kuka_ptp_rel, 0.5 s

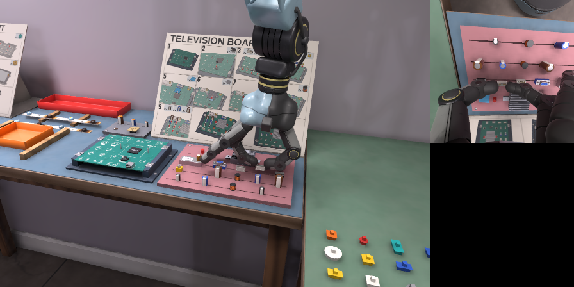R joints 51 51 17 95 -17 38 -111, 616 -430 20, 1 6 -100, 9 99 6, 13, tips 0 -19 158, 30 120 161, 0 17 160, -30 117 164. Torso joints 526. Camera -27 -426 379, 89 14 -43, 16 -99 2

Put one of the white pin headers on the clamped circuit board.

PTP_REL {A1 -2.11, A2 -5.36, A3 0.62, A4 6.58, A5 0.69, A6 -1.40, A7 3.36}
GRIP(10.2)
